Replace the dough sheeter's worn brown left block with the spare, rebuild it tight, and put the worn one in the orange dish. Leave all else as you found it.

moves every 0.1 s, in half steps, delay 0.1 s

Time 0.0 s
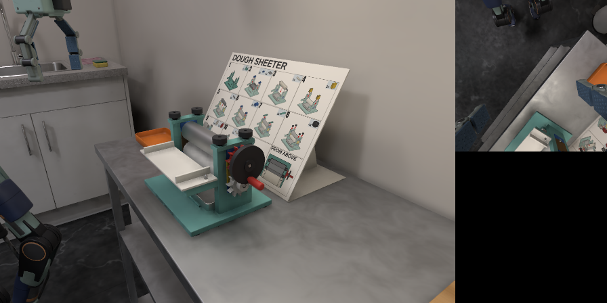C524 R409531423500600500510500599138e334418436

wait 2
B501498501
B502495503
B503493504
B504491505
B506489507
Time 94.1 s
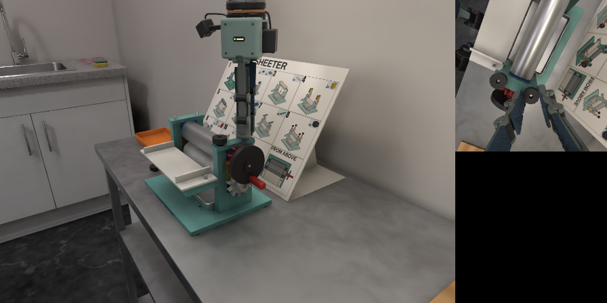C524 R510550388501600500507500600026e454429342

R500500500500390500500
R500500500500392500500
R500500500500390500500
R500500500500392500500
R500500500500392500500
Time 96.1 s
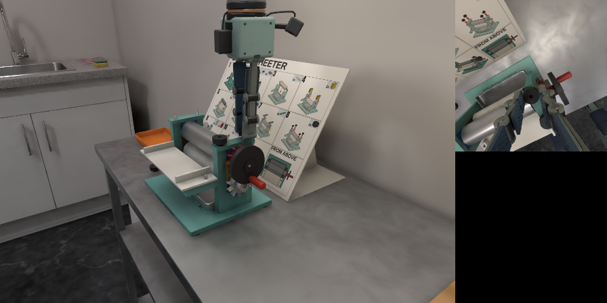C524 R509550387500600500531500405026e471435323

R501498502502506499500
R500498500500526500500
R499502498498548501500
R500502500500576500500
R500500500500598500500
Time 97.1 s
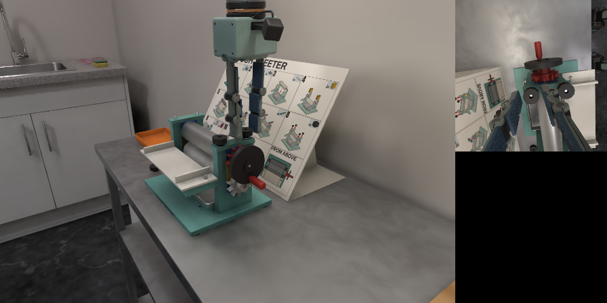C524 R509549387501600500417501444036e463431330

R500500500500608500500
R500500500500610500500
R498500501500610500500
R500500500500610500500
R500500500500608500500e490500515
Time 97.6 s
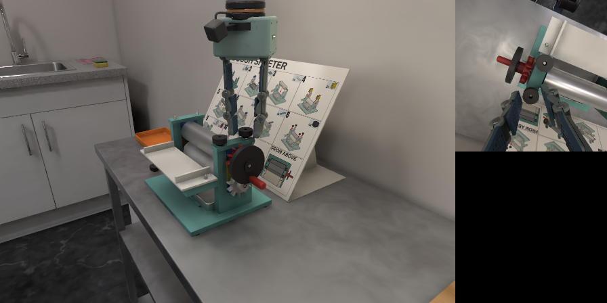C524 R509550388501600500410500544036e458430336

R500500500501610502500
R502500499501610502500
R501500502500608500500
R500500500498610501500
R500500500500612500500
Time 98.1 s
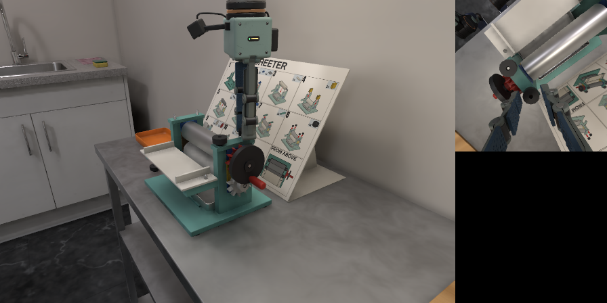C524 R509549388500600500503500600036e454429342

R500500500500610500500
R500500500500610500500
R500500500500612500500
R500500500500610500500
R499500498500610500500
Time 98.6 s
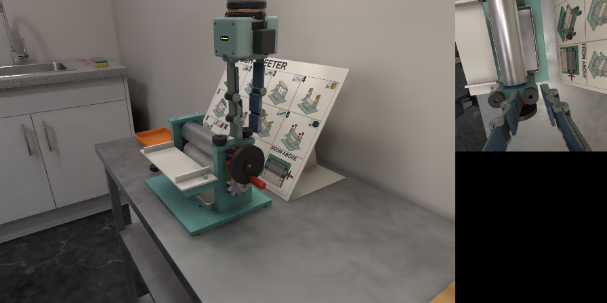C524 R510549388500600500583500556036e450430346

R500502500500608500500
R500502500498604501500
R500500500498564501500
R500500500500520500500
hold
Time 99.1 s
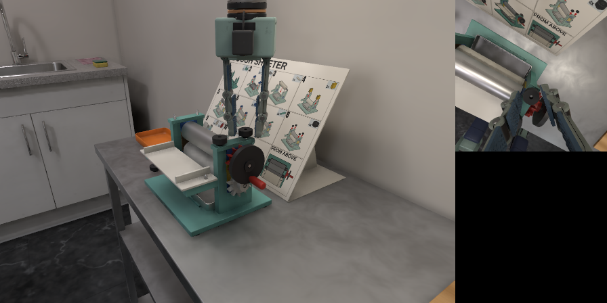C524 R510550388500600500598500479036e446431352

hold
R500500500500498500464
R500498500500494500500
R500498500500476500500
R500500500500452500500
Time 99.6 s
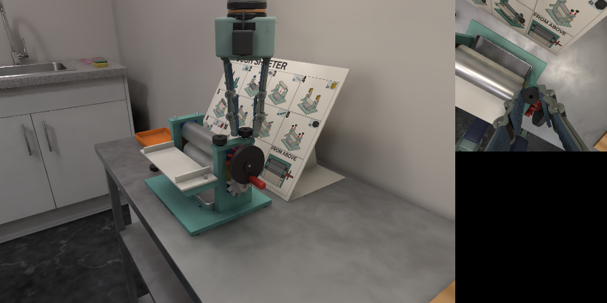C524 R509550388500600500599500487027e447431351

R500500500500422500500
R500500500500402500500
R500500500500394500500
R500500500502392499500
R500500500502390499500
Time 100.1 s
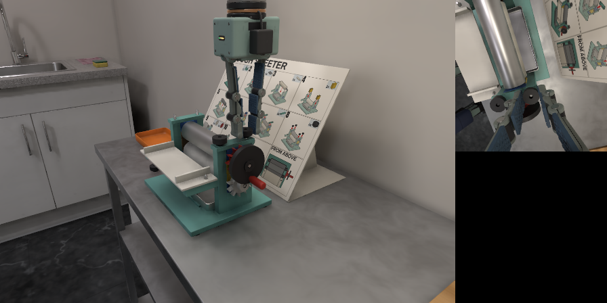C524 R509550388500600500572500569026e450430346

R500500500500390500500
R500500500500390500500
R500500500502390499500
R500500500502392499500
R500500500500392500500
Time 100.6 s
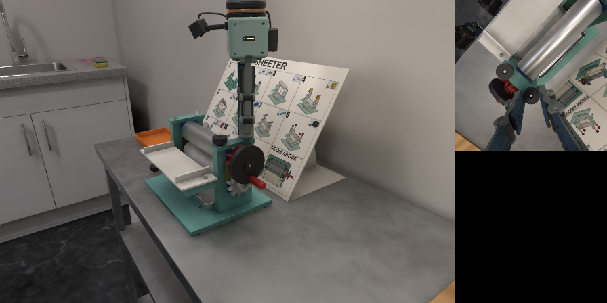C524 R509550388500600500487500599026e454429342

R500500500500388500500
R500500500500390500500
R500498500500392500500
R500498500500390500500
R500498500500390500500
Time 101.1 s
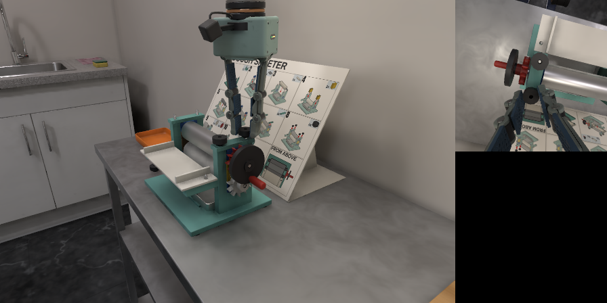C524 R509550388501600500404501528026e459430336

R500498500500390500500
R500498500500388500500
R500498500500392500500
R500498500500390500500
R500498500500388500500e525510472
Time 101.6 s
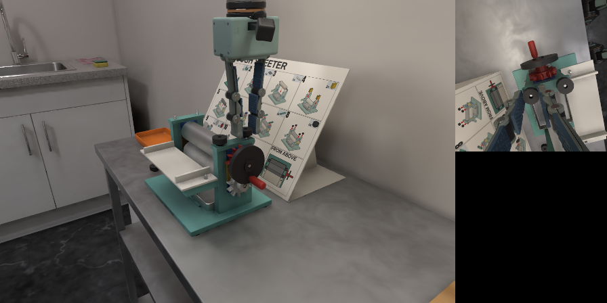C524 R509550388500600500420500439026e463431331

R500498500500388500500
R500498500500390500500
R500498500500392500500
R500498500500398500500
R500498500500436500500
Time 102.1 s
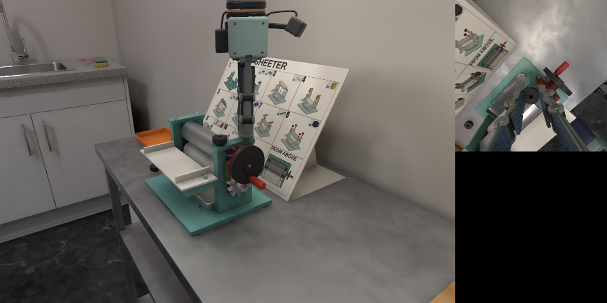C524 R509550387500600500512500401026e469434324

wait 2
R500498500500500500500
hold
R500498500500500500511
hold
R500498500500506500500
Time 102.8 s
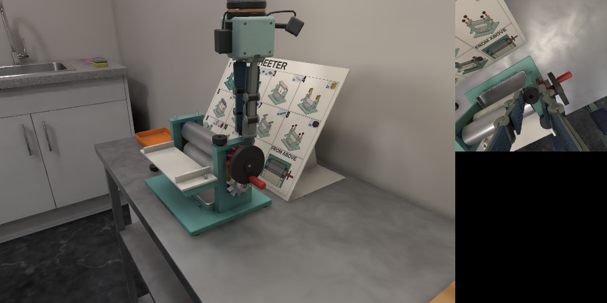C524 R509550387500600500531500405026e471435322

R498500501500524500500
R498502501500548500500
R500500500500576500500
R499500498500598500500
R500500500500608500500
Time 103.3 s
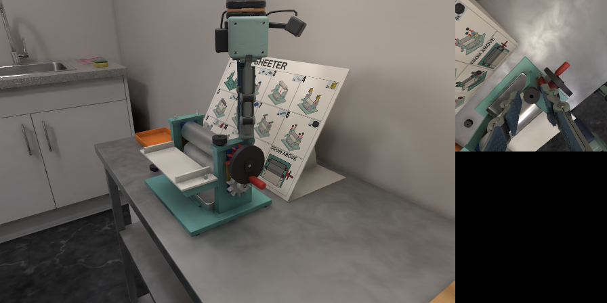C524 R509549388500600500496500400037e469433325

R500500500500608500500
R500500500501610502500
R500500500501610502500
R500500500498612501500
R500500500498612501500
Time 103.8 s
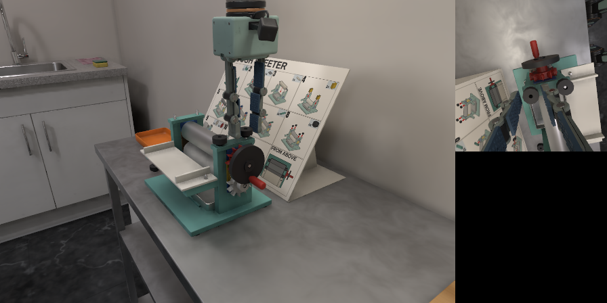C524 R509549387500600501412501452037e463431331

R500500500500608500500
R500500500500608500500
R500500500500608500500
R500500500500610500500
R500500500500608500500
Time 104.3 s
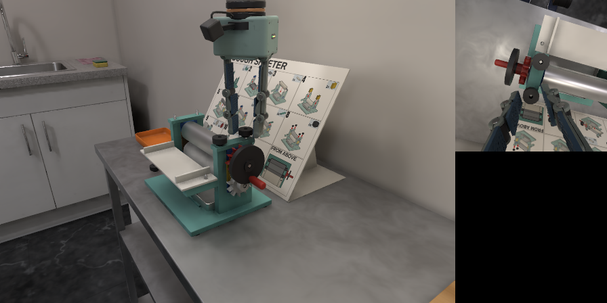C524 R510549388500600500416500554037e457430337

R500500500500610500500
R500500500500610500500
R500500500500610500500
R500500500500608500500
R500500500500610500500
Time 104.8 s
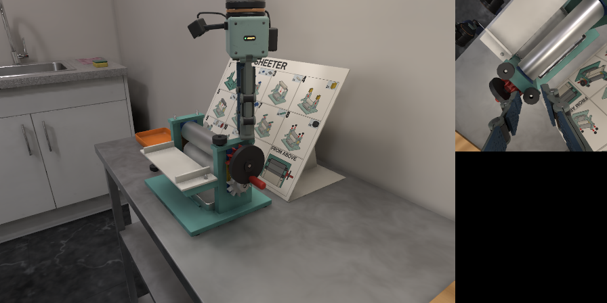C524 R509549388501600500503500600037e453429342

R500500500500610500500
R500500500500610500500
R500500500500610500500
R500500500500608500500
R500502500500608500500
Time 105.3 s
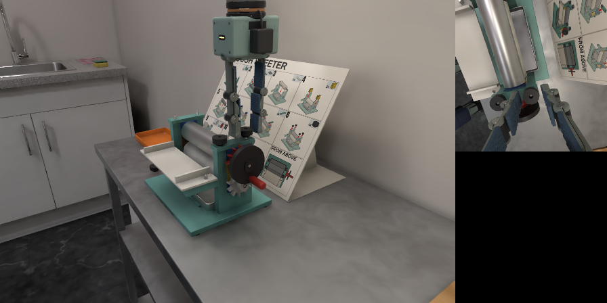C524 R510549388500600500593500537037e448430349

R500502500500602500500
R500500500500562500500
R500500500500520500500
hold
hold
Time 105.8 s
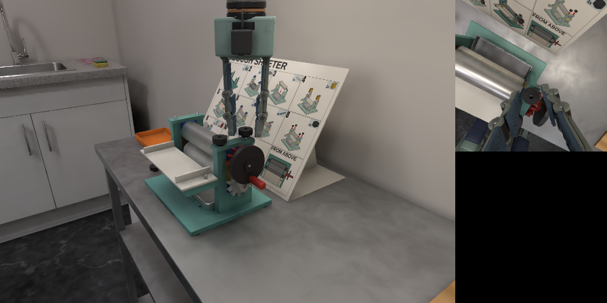C524 R509549388500600500598500479037e446431352

R500498500500498500463
R500498500500492500500
R500500500500464500500
R500500500500432500500
R500500500500408500500
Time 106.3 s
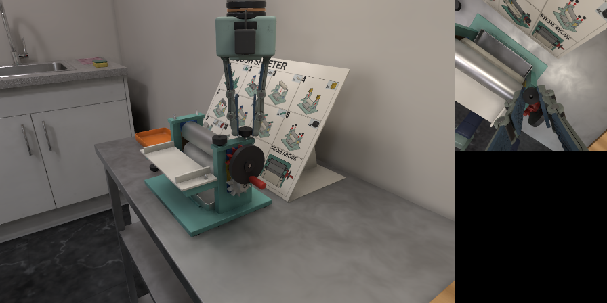C524 R509549388500600500600500498025e446431351

R500500500500396500500
R500500500500392500500
R500500500500392500500
R500498500500388500500
R500498500500390500500e520498475
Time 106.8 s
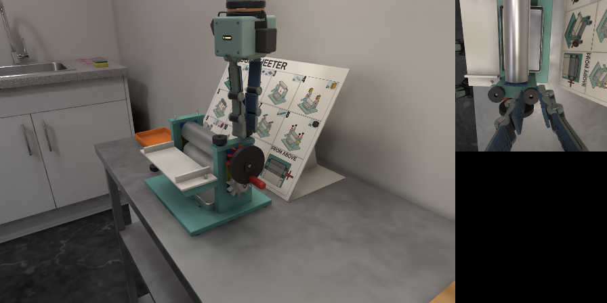C524 R509549388500600500547500588024e451430345

R500498500500390500500
R500498500500390500500
R500498500500392500500
R500498500500390500500
R501498502500390500500
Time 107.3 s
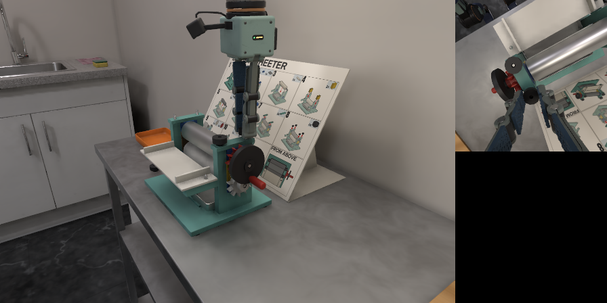C524 R509549388500600500447500584024e456429339

R501498502500392500500
R501496502502392499500
R500496500502392499500
R501496502500388500500
R499496503502392499500
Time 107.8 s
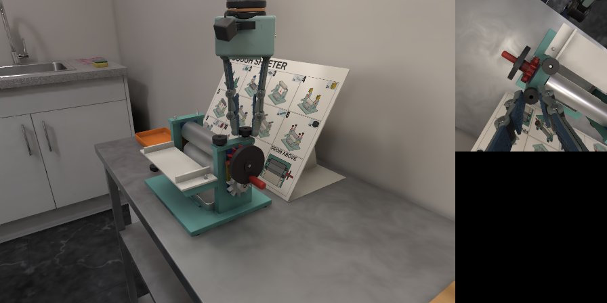C524 R510549387500600500400500497024e460430334

R498496501502390499500
R498496501502390499500
R498494501502390499500
R498494501502390499500
R498494501502390499500
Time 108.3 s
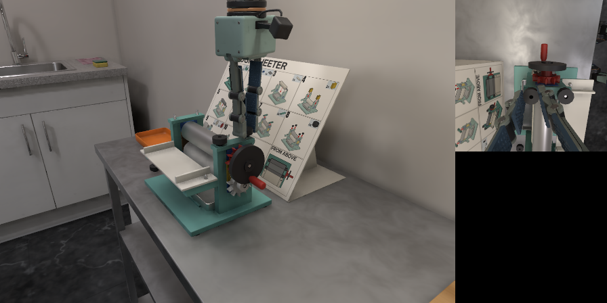C524 R510549387500600500452500412024e465432328

R498494501502390499500
R500498500500390500500
R500502500500400500500
R500502500500436500500
hold
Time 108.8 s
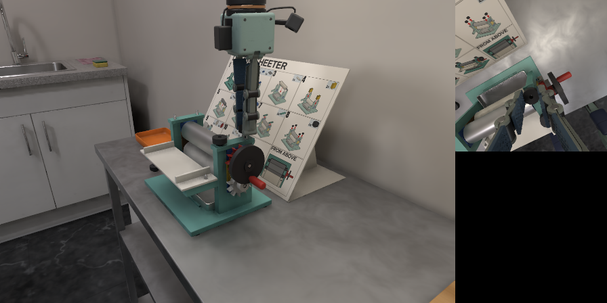C524 R510548388500600500537500407024e470434323

hold
hold
R502484499
R510470497500502500500
R531468494500518500500
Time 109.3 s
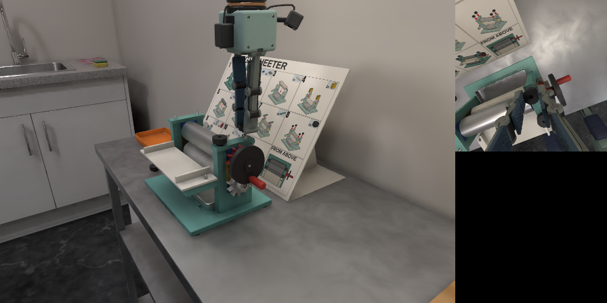C524 R510545387500600500540500408024e469433322

R554480490501538502500
R568506487499552503500
R576536485498562501500
R568564487499568498500
R560582489501572497500
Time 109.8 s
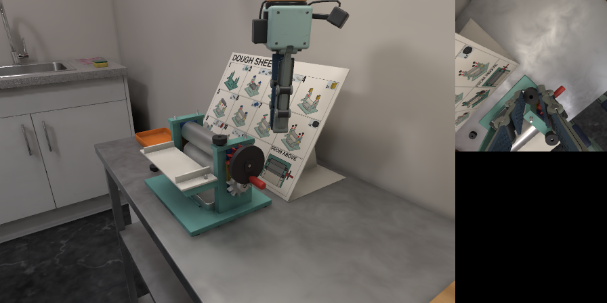C524 R528550383499600500490500400024e477440325

R548592491501572497500
R536596494501570497500
R527602494499572498500
R520600495499570498500
R512590498502560499500
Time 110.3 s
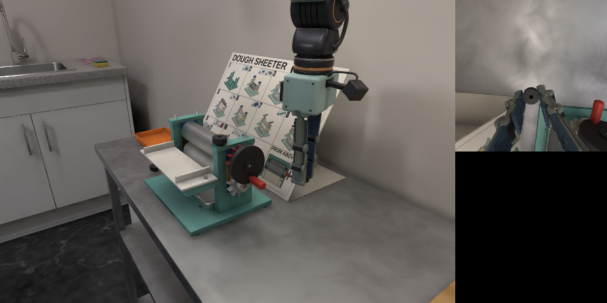C524 R537574381499600500435499424024e485451331

R506576499502546499500
R502554499501526497500
R500534500
R498514501500500500500
hold
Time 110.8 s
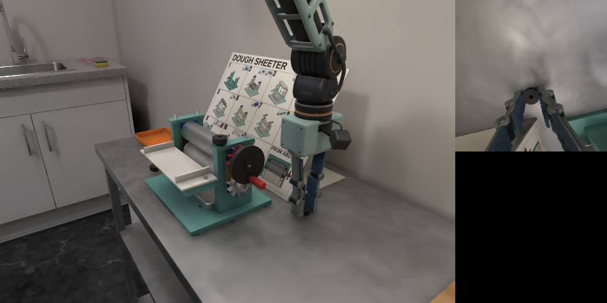C524 R538589381500600500416501446024e490460338

hold
R500504500500500500512
hold
hold
hold
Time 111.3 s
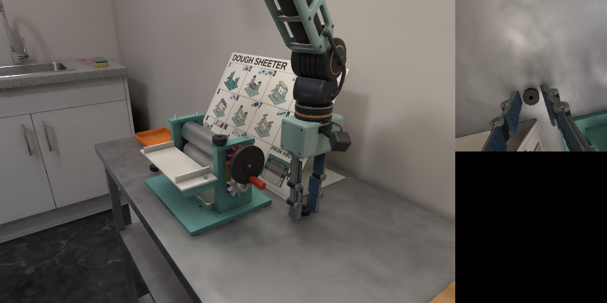C524 R538590381500600500416500446037e490461338

R500488500
R500468500500504500500
R497448499500524500500
R496436500500554500500
R493432499500580500500
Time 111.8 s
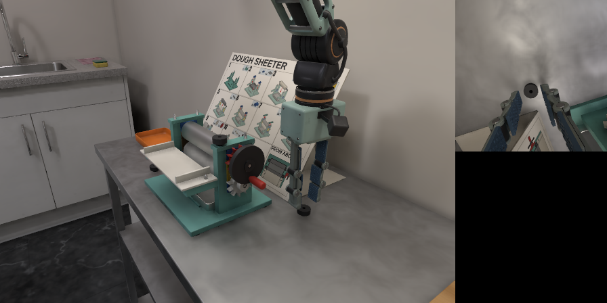C524 R538580381501600501407501464037e485454337

R493428499499596503500
R487428498499602503500
R483432498498602501500
R477434499498600501500
R474432499501604502500
